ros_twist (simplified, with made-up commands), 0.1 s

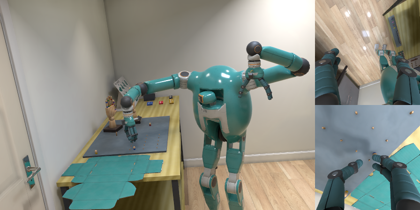R 563 -343 927, 0 -1 -100, 33 94 -1, 21, tips 0 -20 146, 12 19 147, -12 19 146. L 368 349 1178, 0 0 -100, 0 -100 0, 126, tips 0 75 145, 12 -74 147, -12 -74 147. Base. Camera 1791 761 1560, -79 -56 -26, -56 82 -11

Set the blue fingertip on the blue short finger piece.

right_twist: {linear: {x: 0.024, y: 0.041, z: -0.037}, angular: {x: 0.00, y: 0.01, z: -0.03}}
right_gripper: {position: 0.021}
right_thumb: {thumb_x: 0.000, thumb_y: 0.000, thumb_z: 0.000}
right_index: {index_x: 0.000, index_y: 0.000, index_z: 0.000}
right_middle: {middle_x: 0.000, middle_y: 0.000, middle_z: 0.000}
left_twist: {linear: {x: 0.000, y: 0.000, z: 0.000}, angular: {x: 0.00, y: 0.00, z: 0.00}}
left_gripper: {position: 0.126}
left_thumb: {thumb_x: 0.000, thumb_y: 0.000, thumb_z: 0.000}
left_index: {index_x: 0.000, index_y: 0.000, index_z: 0.000}
left_middle: {middle_x: 0.000, middle_y: 0.000, middle_z: 0.000}
cmd_vel: {linear: {x: 0.000, y: 0.000}, angular: {z: 0.00}}
